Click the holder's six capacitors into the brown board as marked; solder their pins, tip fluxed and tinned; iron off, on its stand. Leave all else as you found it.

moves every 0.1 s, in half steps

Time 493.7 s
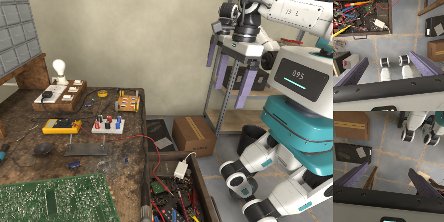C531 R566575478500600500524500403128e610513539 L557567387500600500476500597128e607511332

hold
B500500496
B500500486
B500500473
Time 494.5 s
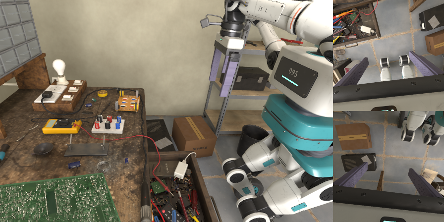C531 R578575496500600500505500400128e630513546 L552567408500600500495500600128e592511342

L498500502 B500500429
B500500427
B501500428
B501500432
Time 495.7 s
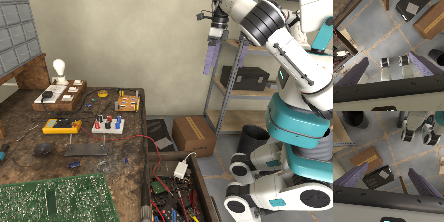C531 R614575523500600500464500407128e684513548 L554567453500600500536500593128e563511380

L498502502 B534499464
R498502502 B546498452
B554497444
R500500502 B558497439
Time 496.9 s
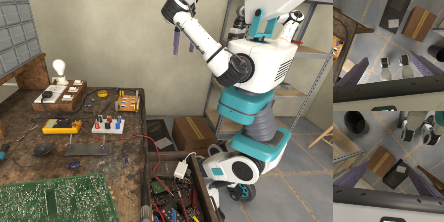C531 R609576561500600500432500427128e685513557 L528567519500600500568500573128e509511448

L500500498 B505500520
R498500500 B510500530
R496500501 L496502501 B514500539
L498500498 B517501548
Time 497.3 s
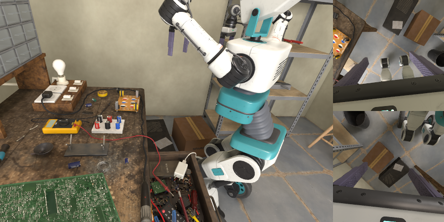C531 R594575563500600500440500420128e672513565 L518567512500600500560500580128e507511440

B519501556
B522501563
B524501569
R498500500 B525502573
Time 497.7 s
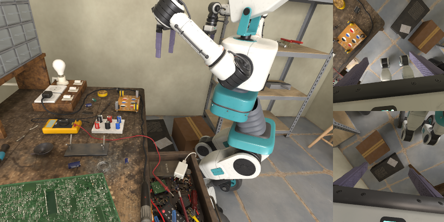C531 R564576563500600500457500410128e641512580 L500567498500600500543500590128e503511425

L498500498 B525502575
B525502577
B525502577
B525502575
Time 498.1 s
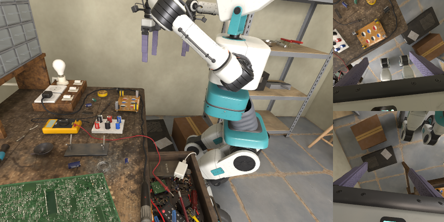C531 R530575554500600500480500402128e601512589 L482567475500600500520500598128e503511406

B525502572
L502500500 B523501568
B521501562
B518501555
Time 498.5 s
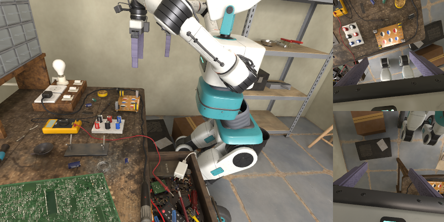C531 R505576542500600500498500400128e564512589 L473567456500600500502500600128e507511390

B515501547
R502500500 B512501538
L500500502 B509500528
B506500517
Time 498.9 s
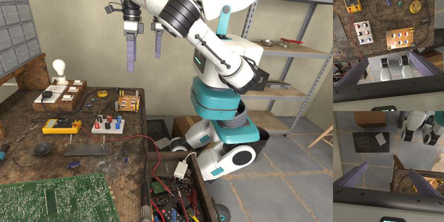C531 R490576531500600500511500401128e543512585 L469567442500600500489500599128e511511381

R503500504 L501500504 B503500507
hold
hold
hold
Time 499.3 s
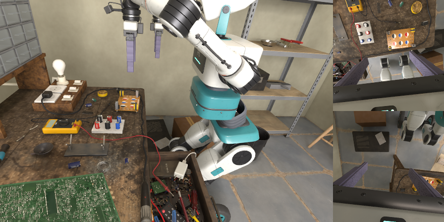C531 R490576531500600500512500401128e541513585 L469567441500600500488500599128e511511380

hold
R485512496491504511460 L499514490500500500460
R467526494481508523460 L497532478500500500460
R453538492472512534460 L493556463500500500460
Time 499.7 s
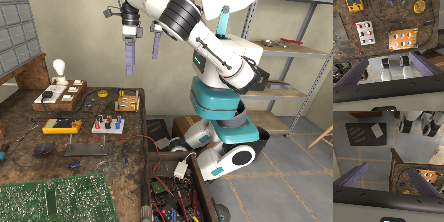C531 R485579530488599491508492401120e543519590 L468572438500600500488500599128e511513378

R442544488467514541500 L489574451
R441542482469512538460 L491574449
R444536477474510534460e482684515 L492564455500500500460e505526463
R446530475476510533460e474690487 L492560459500500500460e506522469
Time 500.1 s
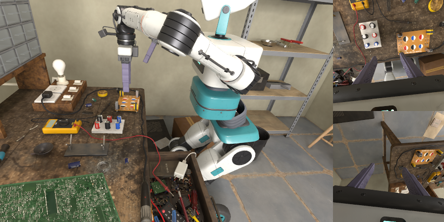C531 R472588526459587471505471404076e543556598 L466587427500600500488500599061e511520368

R437530464480510531460e483638478 L492566453500502500460e505530465
R422532448484510530463e486558484 L488580439500502500478e507540459
R425524439491506525500e466522484 L488574439
R447512449498502514500e444524475 L491550451
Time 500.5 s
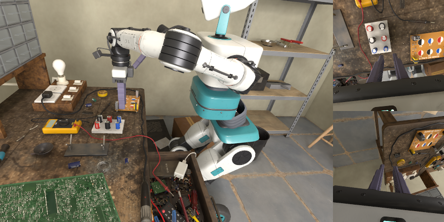C531 R457594515442574466506463407028e537576594 L464603415500600501489499599028e512528359

R460504459503500506500e433528467 L493528463
R467504462506500501500 L495524464
R466504458506498501500 L493524465
R452504442508498503500 L493520465
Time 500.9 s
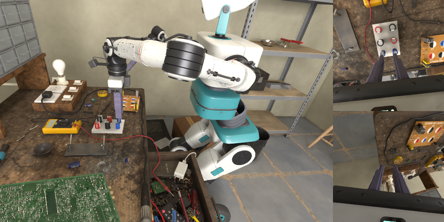C531 R448595505441574469508467406028e521583585 L462609407500600501489499599028e515531354

R437506422513498504500 L493514465
R429506409513498504500 L495508474
R427506407513498504500
R427506409515498504500
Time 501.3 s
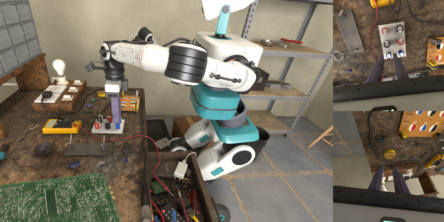C531 R432596485439576476510477403028e500586563 L461610403500600500489500599028e516533352

R429506411515498504500e438490395
R427506409513496504500e448484396
R427506409512496502500e458480401
R427506411513498504500
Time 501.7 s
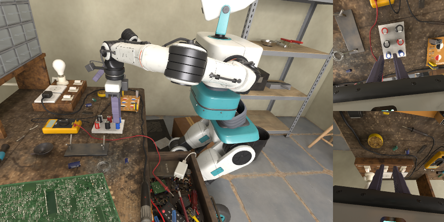C531 R416597465438577483513488402028e487582540 L461610403500600500489500599028e516533352

R427506411513498504500 L500500500
R427508411511496505500
R430508415510496503500e487442405
R447506434508498503500
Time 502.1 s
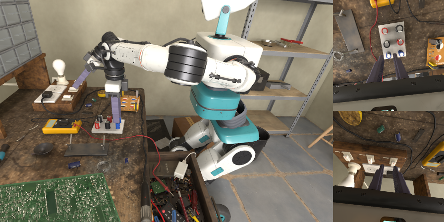C531 R401598446437577490515499401028e481571516 L461610403500600500489500599028e516533352

R464502458504500503500
R481504480
hold
hold
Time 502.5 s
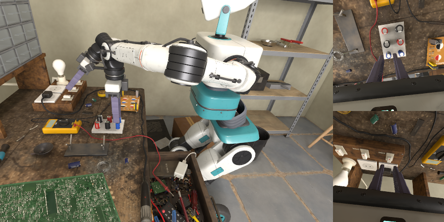C531 R398599442436577491515501401028e482567508 L461610403500600500489500599028e516533352

hold
hold
hold
R494512499
R488526498e500496498
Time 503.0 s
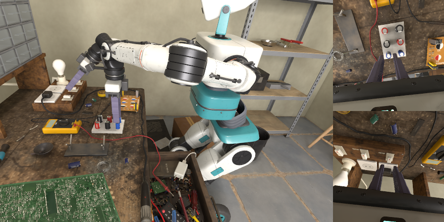C531 R397600442436577490515500401028e482567508 L461610403500600500489500599028e516533352

R483536496e499494496
R481538496e503504492
R485534496e505512489
R492526499
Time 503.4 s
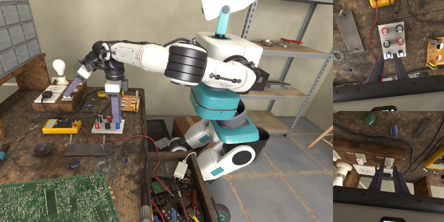C531 R393608442436577490515500401028e482568506 L461610403500600500489500599028e516533352

R496514501
hold
hold
R500498500500500500481
hold
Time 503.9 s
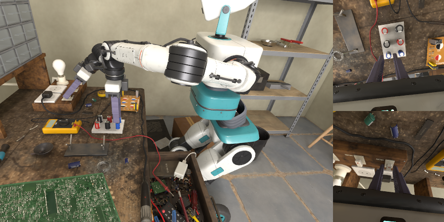C531 R393609442436577490515500401028e482568506 L461610403500600500489500599028e516533352

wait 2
R500500500
hold
R502500500
R506500501
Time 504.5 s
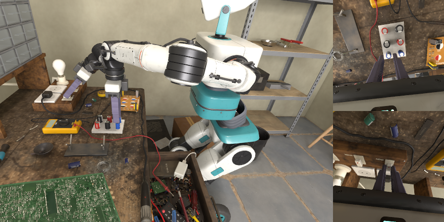C531 R393609442436577490515500401015e482568506 L461610403500600500489500599028e516533352

R512500502
R521500503
R521500503
R514500502
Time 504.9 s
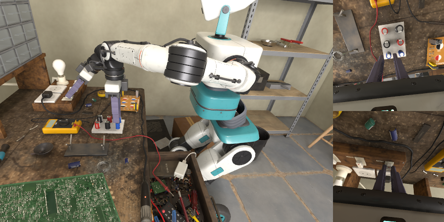C531 R395609442436576490515500401015e482569509 L461610403500600500489500599028e516533352

hold
hold
R506500501500500498513
hold
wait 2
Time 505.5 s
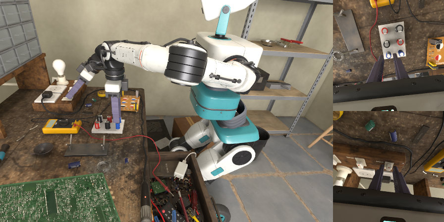C531 R396609442436576490515500401028e482570509 L461610403500600500489500599028e516533352

R504492501
R508474503
R520454513497504496540
R537444533492514489540
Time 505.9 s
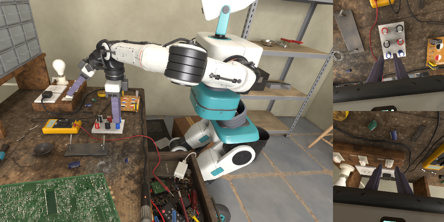C531 R399604443437577490514499401049e481568511 L461610403500600500489500599028e516533352

R548452556485524478540
R553472578478532469540e497506553
R554486588473538465540e500514561
R556494589473540465540e503514564
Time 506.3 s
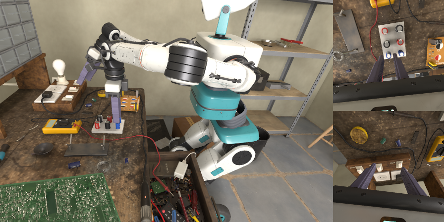C531 R410596459451587490489482402089e481568523 L461610403500600501489500599028e516533352

R556492589475540465539e506516562
R556492587475540463500e509508567
R556490585475540463500e513490583
R558490587475538463500e519480594
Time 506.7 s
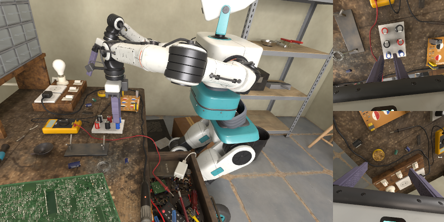C531 R421594475468593484459471413128e483569540 L461610403500600501489500599028e516533352

R558488587473538463500e528476601
R556488585473540461500e536472600
R556486583473540461500e543480593
R556486583473540463500e547498582
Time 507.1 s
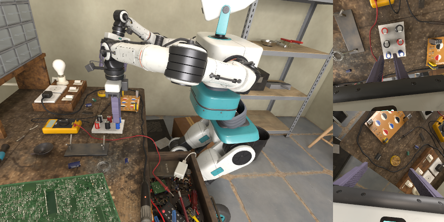C531 R435591496489594469425472440128e491564561 L461610403500600501489499599028e516533352

R556484583473540463500
R553484582473538463500
R551484582473538463500 L500510500
R551484582475538465500 L502526502
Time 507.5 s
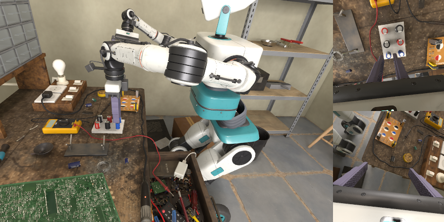C531 R447587515501587451406485471128e504566578 L461611403500600501489499599028e516534352

R544484571478532469500 L502536502
R531488550483524476500 L502540500
R518494530492514487500 L500532500500500500472
R508498511497506494500 L500514500e498498502
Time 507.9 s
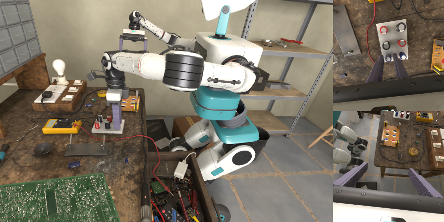C531 R455585526505579439400499491128e515566586 L462619403500600500489500599028e515537352

hold
hold
hold
hold
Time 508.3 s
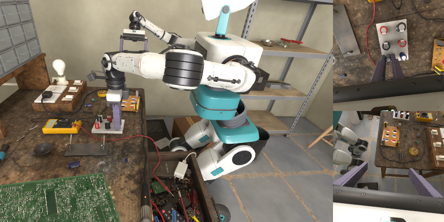C531 R455584527505579439400500491128e516566587 L462619403500600500489500599016e515536352

hold
hold
L500480500
L500458502500502500500
L502440512500510500500
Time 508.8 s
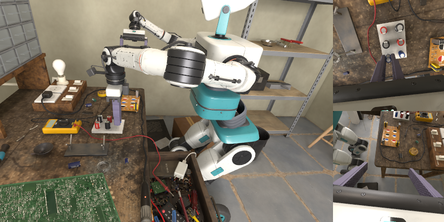C531 R455584526505579439400500491128e516566587 L462613404500600501491499600016e516535352

L502434528500522500500
L502456560498548500500
L504484590498572500500e463488553
L504500602500582500500e458492562
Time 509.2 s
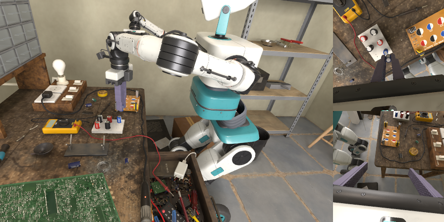C531 R455585527505579439400500491128e515566587 L463605419500600499533501594016e511531359

L504500604502584500500
L506500604500584500500
L506500604500584500500
R500500502 L506500606502586500500
